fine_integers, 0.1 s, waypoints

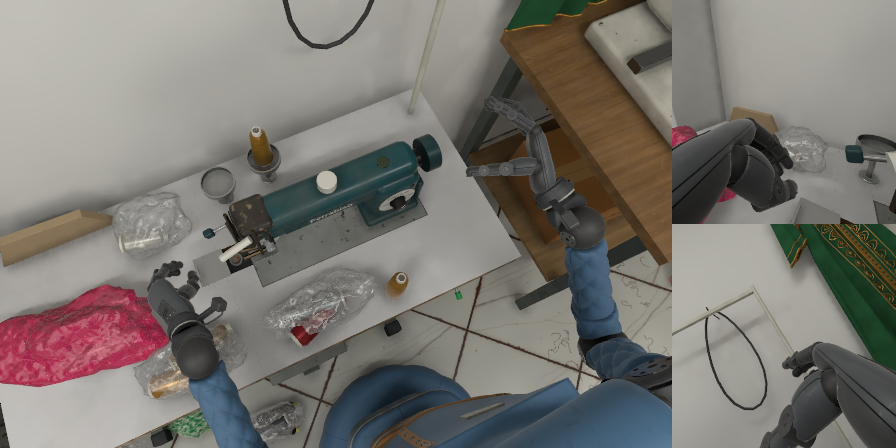R 531 -252 1114, 69 72 -11, 69 -59 43, 96, tips 17 -13 122, 29 106 124, 6 107 125, -18 107 121. L 610 327 857, 57 -35 -74, -70 -68 -22, 13, tips 17 -33 123, 25 -63 125, 6 -63 125, -13 -40 67. Camera 260 156 1826, 31 -15 -94, -42 -91 1
53088,-25194,111361,-17596,-12747,-19174,9600,1683,-1268,12194,2905,10595,12350,560,10698,12462,-1797,10677,12109,60976,32690,85706,25913,-12218,10951,1347,1664,-3278,12337,2493,-6280,12476,560,-6271,12468,-1308,-4006,6726

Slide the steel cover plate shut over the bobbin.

53034,-25203,111312,-17583,-12755,-19185,9600,1682,-1267,12195,2905,10594,12350,560,10697,12462,-1797,10676,12109,62913,33004,80480,27239,-12449,9689,0,1673,-4052,12344,2430,-5122,12503,560,-5183,12479,-1321,-3948,6776
